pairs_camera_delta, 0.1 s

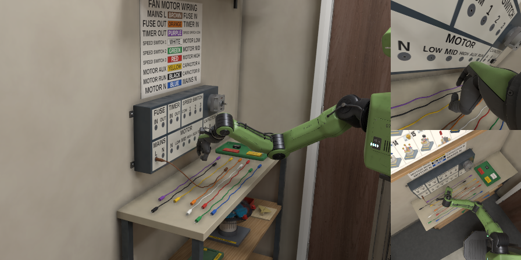R 21 116 1657, -22 92 33, -28 -38 88, 11, tips 17 29 106, 18 66 108, 6 44 74, -10 40 66. Base. Camera 647, 2 -97 -25

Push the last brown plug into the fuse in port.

position x=+0 y=+0 z=+1 rotation rx=+0.0 ry=+0.0 rz=+0.1 grip=-1 thumb thumb_x=-1 thumb_y=+0 thumb_z=+0 index index_x=+0 index_y=-1 index_z=+0 middle middle_x=+0 middle_y=-1 middle_z=+0 ring ring_x=+0 ring_y=+0 ring_z=+0 | base forward=+0 left=+0 turn_left=-2.2
